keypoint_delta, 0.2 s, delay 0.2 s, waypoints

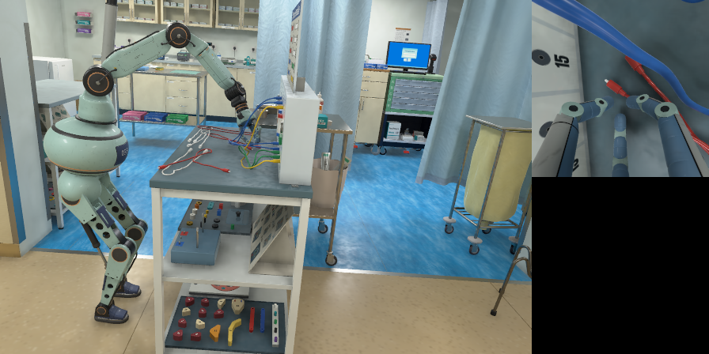R -17 453 1791, 44 82 -37, -62 57 54, 22, tips 0 -19 146, 16 9 146, -17 9 146. Base. Camera 1336, 2 33 94, 100 -7 0

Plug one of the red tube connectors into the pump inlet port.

R506495507498502502503497497t500501499i500500500m500500500 B500500500
